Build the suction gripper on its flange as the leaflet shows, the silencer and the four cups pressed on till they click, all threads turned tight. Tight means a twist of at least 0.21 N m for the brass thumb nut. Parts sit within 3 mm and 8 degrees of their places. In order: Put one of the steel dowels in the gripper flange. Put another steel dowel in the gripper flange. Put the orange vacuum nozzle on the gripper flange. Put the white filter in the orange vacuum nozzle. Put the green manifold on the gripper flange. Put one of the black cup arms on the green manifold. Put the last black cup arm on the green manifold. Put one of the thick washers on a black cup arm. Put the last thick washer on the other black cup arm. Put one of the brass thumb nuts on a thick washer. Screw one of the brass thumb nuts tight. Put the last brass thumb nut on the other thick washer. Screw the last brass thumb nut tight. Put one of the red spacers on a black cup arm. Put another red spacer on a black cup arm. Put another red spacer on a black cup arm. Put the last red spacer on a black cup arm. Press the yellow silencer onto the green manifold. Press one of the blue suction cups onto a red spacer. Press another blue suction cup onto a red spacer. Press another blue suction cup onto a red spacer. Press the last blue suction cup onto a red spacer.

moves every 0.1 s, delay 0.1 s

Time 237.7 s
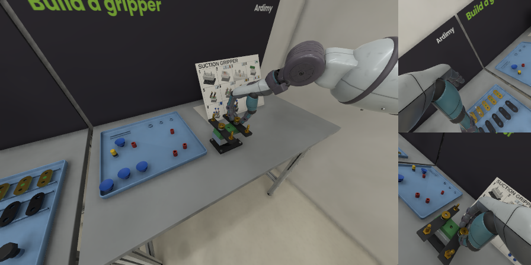C542 R540578360496600502441496581018t520538653i534576654m509577654e661529286 L347522278500600500525500403119t521514652i530370654m506370654e338549176 E485542

R499499500501539499500
R499500500500541499500
R499500500500544499500
R498500500500547499500t503516496e464482545
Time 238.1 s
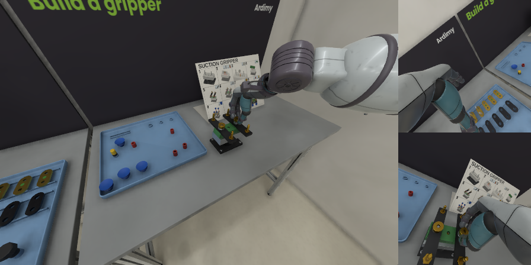C542 R540577360497600503498497600018t520538653i534576654m509577654e654525296 L347521278500600500525500403119t521514652i530370654m506370654e338549176 E485542

R498500500500549499500
R498500500499549498500e450480549
R498500500499543497500e452476541
R498500500499533497500e460471528
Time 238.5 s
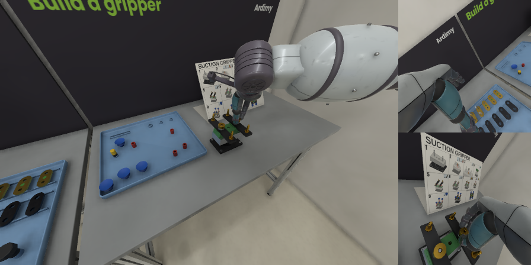C542 R540578360500600504562497579018t520538653i534576654m509577654e636517314 L347522278499600500525500403119t521514652i530370654m506370654e338549176 E485542

R499500500499520498500e474477515
R500500500499509498500
Rt504516496
R500500500500500499500
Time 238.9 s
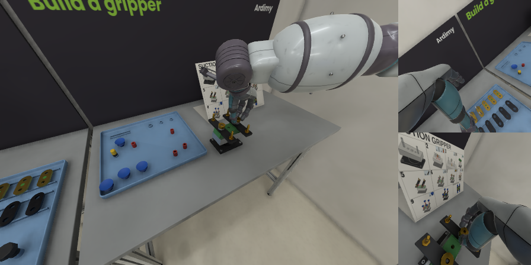C542 R540577360502600504575496566018t520538653i534576654m509577654e630511318 L347522278500600500525500403119t521514652i530370654m506370654e338549176 E485542

hold
Rm500492497
R500500501500499500500t502508498i499496499m500496499
R501500501500498500500t499500500i500499500m499500500
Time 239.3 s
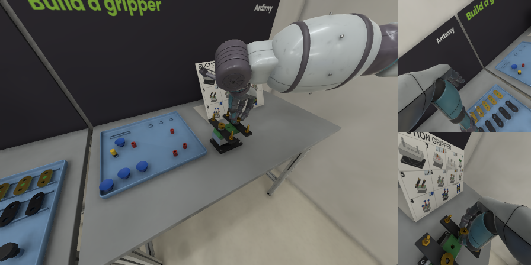C542 R540577360502600504575496566018t521538653i534576654m509577654e630511318 L347522278500600500525500403119t521514652i530370654m506370654e338549176 E485542

R501500501500493500500t500499500i500501500m500501500
R501500501500486499500e513501490
R501500500500476500500t500500499i500501500m500502500
R501500499500466500500t500500499i500502500m500502500e533509472
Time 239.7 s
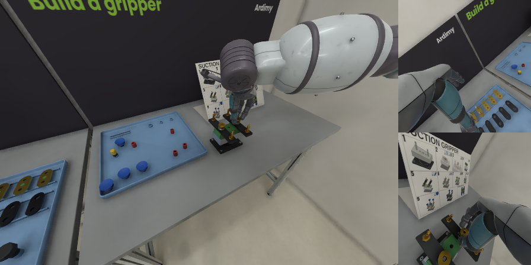C542 R540577360502600504559496580022t521535653i534577654m509578654e635512313 L347522278500600500525500403119t521514652i530370654m506370654e338549176 E485542

R502500499500459500500t500497500i500505500m500505500
R502500499501454501500t499497500i500504500m500504500
R502501499501453501500m500502500e543525454
R502500499501455501500t500499500i500502500
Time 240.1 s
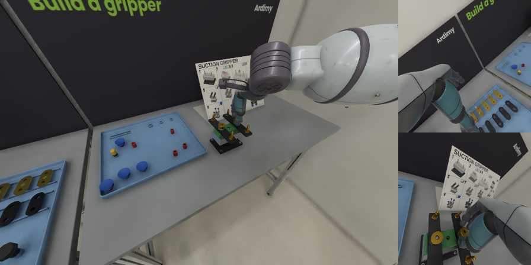C542 R540578360501600504499496600029t521532653i534581654m509583654e652520298 L347522278500600500525500403119t521514652i530370654m506370654e338549176 E485542

R501499499500457502500
R501500500500460502500m500501500
R502500501500463502500
R502500501500464502500
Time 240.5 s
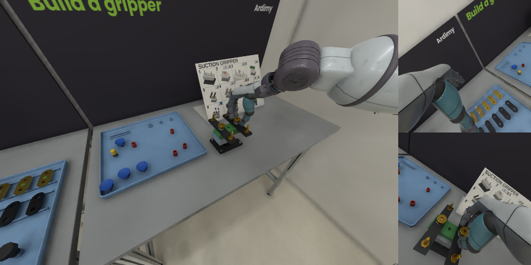C542 R541578360499600503443497582030t521532653i534583654m509583654e661527286 L347522278500600500525500403119t521514652i530370654m506370654e338549176 E485542

R501500501500465502500e503501493
R501500502500466501500
R500499502500466501500
R500500501500465501500
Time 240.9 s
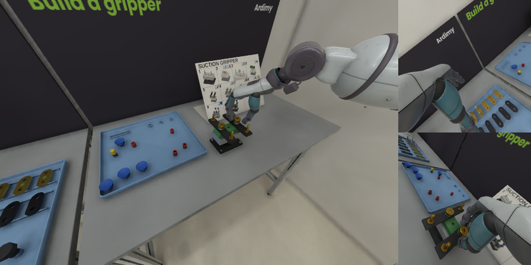C542 R541578360497600502410496543031t521532653i534583654m509583654e661527286 L347522278500600500525500403119t521514652i530370654m506370654e338549176 E485542

R500501501499466500500
R500501501499470500500
R499500501499478501500
R499500501499489500500
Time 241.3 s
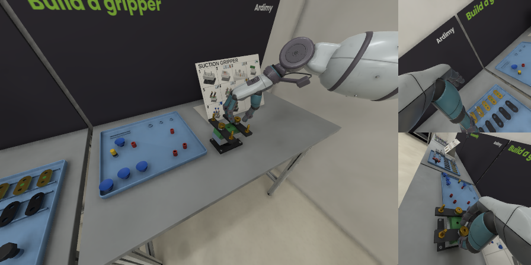C542 R541578360495600501400495501031t521532653i534583654m509583654e657527292 L347522278500600500525500403119t521514652i530370654m506370654e338549176 E485542

R500499500
hold
hold
R500501500500501500500t501503500i500498500m500498500
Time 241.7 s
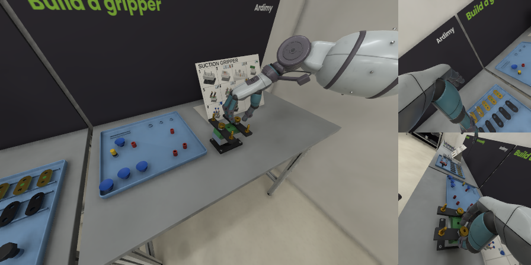C542 R541578360496600500400496499031t521532653i534583654m509583654e656527294 L347522278500600500525500403119t521514652i530370654m506370654e338549176 E485542

R500501500500502500500t501505500i500496500m500496500
R500500500500504500500
R500499500500506500500t500504500i500496500m500496500
R500500499500512500500t500504500i499501500m500496500e506499491
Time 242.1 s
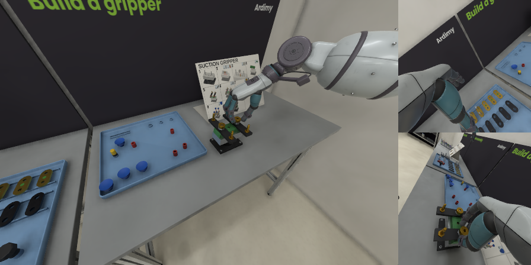C542 R541578360496600500400496504023t521537653i534580655m509579654e657527292 L347522278500600500525500403119t521514652i530370654m506370654e338549176 E485542

R501500499500519500500t500499500m500496500
R500500499500527501500t500501500i499499500m501500500
R500500499500532501500t501506498i499494499m500498498
R500499499501534500500t501514496i499492498m500495497
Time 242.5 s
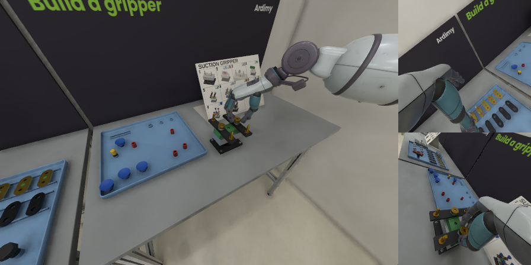C542 R541578360496600501409496541021t521537653i533579655m509579655e660528287 L347522278500600500525500403119t521514652i530370654m506370654e338549176 E485542

R500500498501535500500t502517495i499491497m499491496e504498491
R500499499501535500500
R499499499501535500500e499502504
R499499499501536500500i499491498
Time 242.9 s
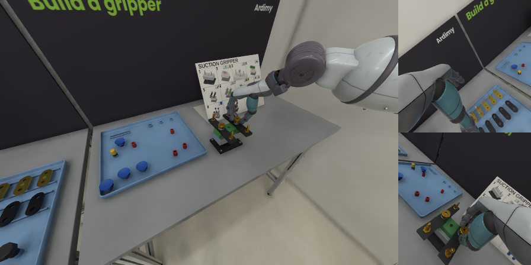C542 R541578360497600503441496580018t521540653i534578654m509577654e661528285 L347522278500600500525500403119t521514652i530370654m506370654e338549176 E485542

R499499499500538500500m500493498
R498499500500541500500
R498500500500544499500
R498500501500547499500
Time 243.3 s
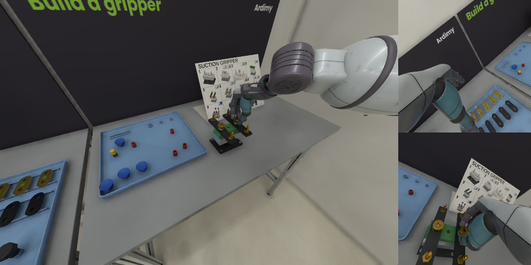C542 R541578360498600504497496600018t521540653i534578655m509577654e654525296 L347522278500600500525500403119t521514652i530370654m506370654e338549176 E485542

R498500501500549499500
R498500502499550498500e448477550
R497500502499550498500e445464544
R497500502499550497500e444451535
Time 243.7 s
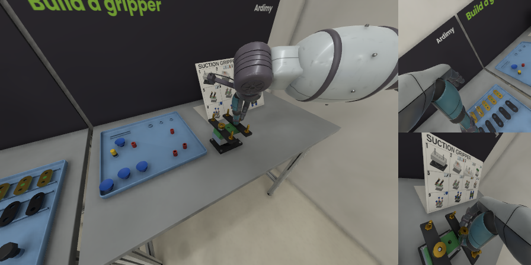C542 R540578360500600503564497577018t520539653i534577654m509576654e635515315 L347522278499600500525500403119t521514652i530370654m506370654e338549176 E485542

R498500502499550497500e446455528
R499500503499542498500e456466519
R499500503499532498500
R500500502499519499500t505516496m500495498e483493508
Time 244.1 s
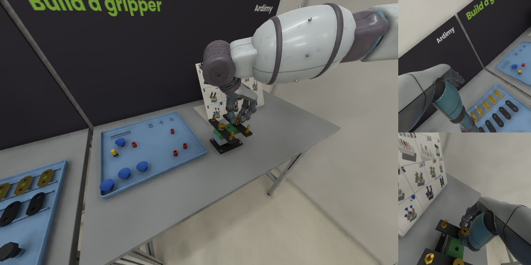C542 R540578360503600502597496526018t519539653i534577654m509577654e618502323 L347522278500600500525500403119t521514652i530370654m506370654e338549177 E485542

hold
hold
hold
R500500502499499499500t505514496i498494498
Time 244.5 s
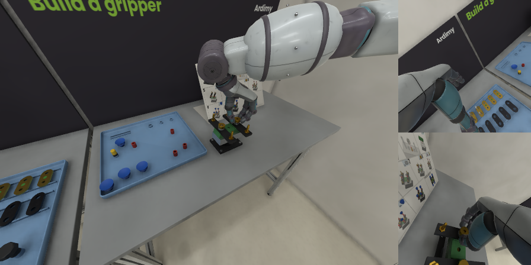C542 R540578360504600501598496520018t519539653i534577654m509577654e616501324 L347522278500600500525500403119t521514652i530370654m506370654e338549177 E485542

R500500502499496500500t502506498i499498499m500498499
R500500501500489500500t500499500i501500500m500501500
R501499501500481500500i501500500
R501500500500470500500i500501500m500501500e521500486
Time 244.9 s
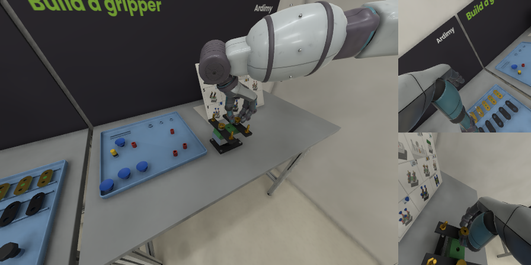C542 R540578360504600501594496534021t519536653i535577654m508578654e619501322 L347522278500600500525500403119t521514652i530370654m506370654e338549176 E485542

R500500499500460500500t500500499m500501500
R501500498501454500500t500499500i500503500m500502500e541510472
R502500498501451501500t500497500i500504500m500504500
R502500498501449501500t500497500m500504500e556524457
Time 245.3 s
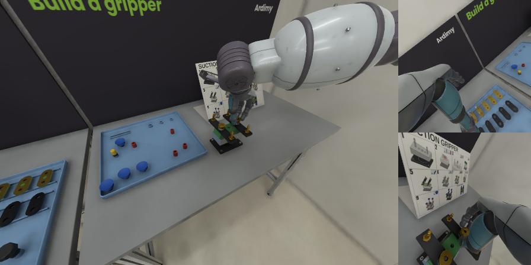C542 R540578360503600503554496584025t519535653i534580654m508580654e635505311 L347522278500600500525500403119t521514652i530370654m506370654e338549176 E485542

R502499499501449501500m500502500
R502499499501451501500t501499500i500501500m500501500e549531453
R502500499500454501500i500501500
R502500499500457502500t502500500
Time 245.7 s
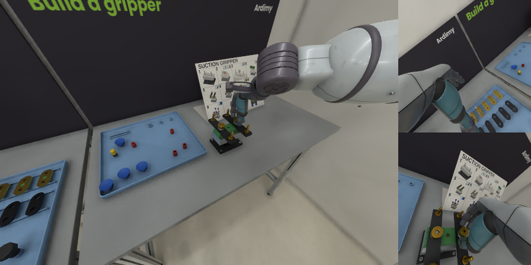C542 R540578360501600504486496599030t520533653i534582654m508583654e654516294 L347522278500600500525500403119t521514652i530370654m506370654e338549176 E485542

R502501501500460502500m501500500
R502500502501462502500
R501500501500464502500e511520486
R501500501500466501500
